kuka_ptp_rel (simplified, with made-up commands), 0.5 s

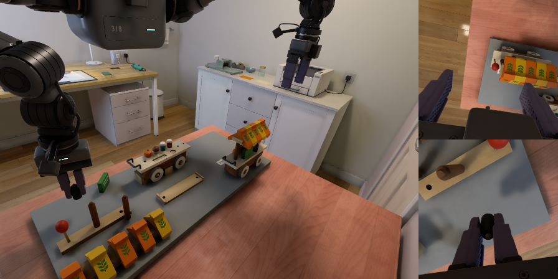R joints 94 68 -120 115 -65 -10 -28, 376 -370 96, 1 0 -100, -31 -95 0, 18. L joints 120 22 -129 71 -74 34 135, 603 237 331, 0 0 -100, 0 -100 0, 94. Torso joints 624. Base. Camera 839 -454 486, -54 67 -51, 74 66 9

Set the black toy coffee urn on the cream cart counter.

R: PTP_REL {A1 1.20, A2 -13.68, A3 6.50, A4 6.04, A5 -6.52, A6 2.39, A7 14.39}
R: GRIP(0.2)
